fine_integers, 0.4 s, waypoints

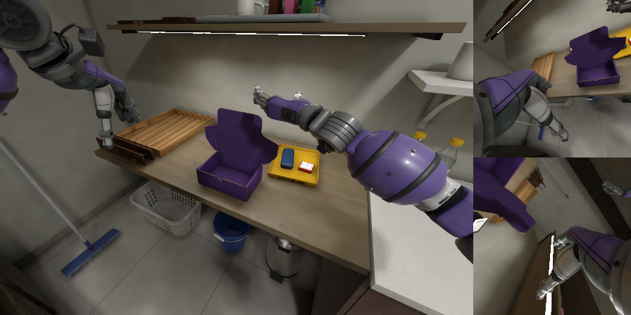R 659 -146 366, 97 -10 20, 12 99 -8, 96, tips 15 -12 123, 21 106 124, 4 106 125, -13 107 122. L 471 219 358, 0 0 -100, -100 0 0, 96, tips 15 12 123, 21 -106 124, 4 -106 125, -13 -107 122. Base. Camera 106 -3 532, 82 -3 -57, -4 -100 0
65858,-14589,36568,158,13691,-1493,9600,1506,-1208,12306,2109,10566,12423,397,10634,12531,-1253,10672,12161,47092,21855,35786,22185,-22233,26,9600,1507,1204,12307,2107,-10568,12423,400,-10622,12529,-1251,-10690,12154,0,0,0

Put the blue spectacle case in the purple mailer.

65788,-21050,24640,5270,20697,-651,9600,1492,-1200,12307,2113,10562,12425,393,10631,12533,-1256,10666,12164,47072,21847,35803,22184,-22234,23,9600,1507,1204,12307,2107,-10568,12423,400,-10622,12529,-1251,-10690,12154,-1,-2,0
